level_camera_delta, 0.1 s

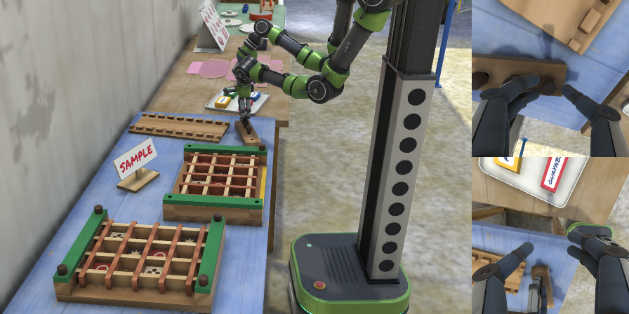R 53 765 2163, 1 100 0, 98 0 18, 48, tips 0 -33 145, 12 32 147, -12 32 147. L 36 849 1967, 0 100 0, -20 0 98, 30, tips 0 24 146, 12 -23 147, -12 -23 146. Base. Camera 914, 0 47 88, 100 -1 0

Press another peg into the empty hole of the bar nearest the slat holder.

R500500500500500500501t500501500i500500500m500499500 L500501500500500500501t500500499i500500500m500500500 B500500500
